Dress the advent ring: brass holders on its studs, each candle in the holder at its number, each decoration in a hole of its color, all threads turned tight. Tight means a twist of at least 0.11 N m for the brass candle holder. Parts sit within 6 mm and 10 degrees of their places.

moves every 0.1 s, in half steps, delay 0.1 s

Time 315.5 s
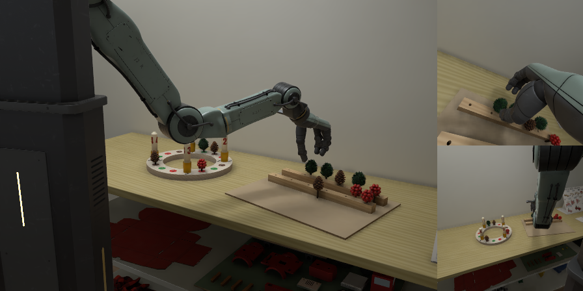C515 R578601597512599509580485558053t519520649i531591650m508592650r487548579e475561530

R498512502
R498524502
R498532500
R500532500
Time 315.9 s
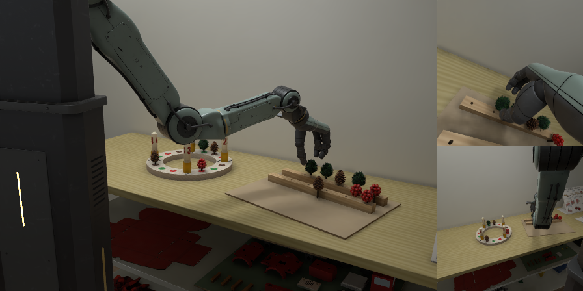C515 R578605597512599509580485558053t519520649i531591650m508592650r487548579e474562530

R500530500
R500522500t500502500i500497500m500498500
R498514500t500506500i500494500m500495500
R500508500i500493500m500495500
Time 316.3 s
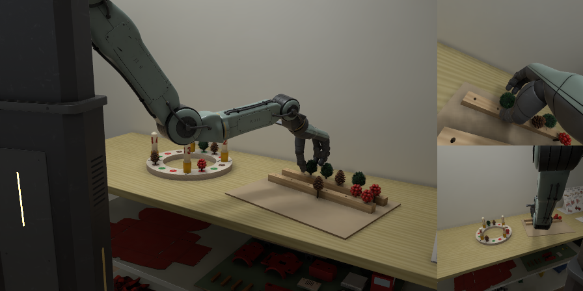C515 R578610597512599509580485558048t519522649i531588650m508590650r487548579e474562530

Rt500505500i500493500m500495500
Rt500504500i500493500m500495500
Rt500504500i500493500m500495500
Rt500499500i499498499m500495500
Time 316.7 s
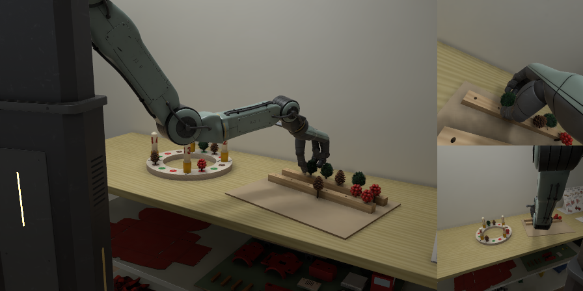C515 R578611597512599509580485558037t519527649i531581651m508583650r487548579e474562530

R498502500m500498500
Rt500506499i499496499
Rt501511498i500494499m500499499r500500497
Rr500500496
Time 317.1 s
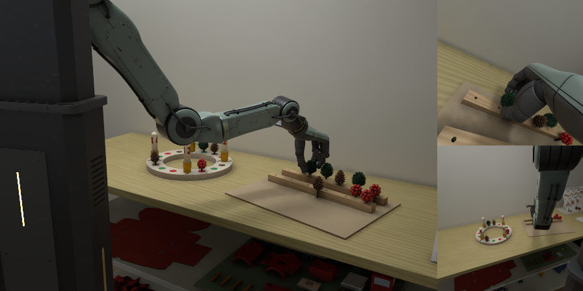C515 R578611597512599509580485558035t519527649i531580650m508582650r487548579e474562530

Rm500498499
Rt501508499m500497499r500500497
R500496500r500500497
R500482500t501509499r500500497
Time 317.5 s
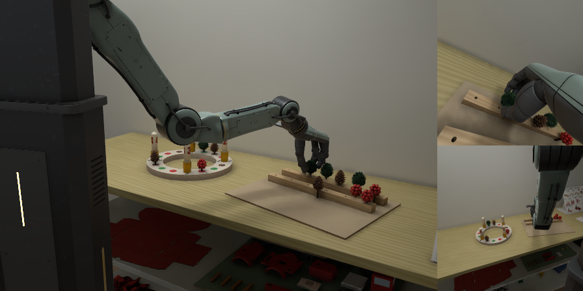C515 R578611597512599509580485558035t519527649i531579650m508582650r487548574e474562530

R500464500r500501497
R491452503500498500500i499494499r500501497
R479448504500494500500r500501497
R454458510500486500500t501510498m500497499r500501497
